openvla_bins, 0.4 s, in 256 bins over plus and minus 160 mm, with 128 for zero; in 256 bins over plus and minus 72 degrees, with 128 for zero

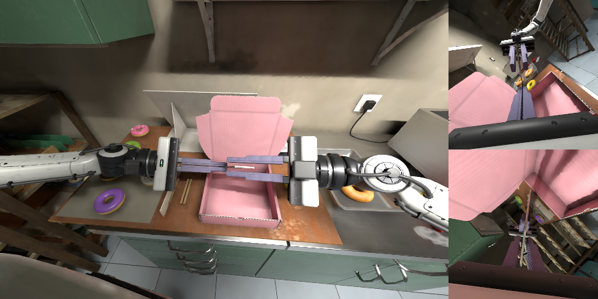R 19 40 342, -95 -1 31, -5 99 -14, 20. L -6 48 409, 98 8 21, -6 99 -14, 1. Base. Head 16 42. Camera 482, 0 -74 -67

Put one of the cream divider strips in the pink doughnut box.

128 128 128 128 128 128 1 128 128 128 128 128 128 41 128 128 128 128 128
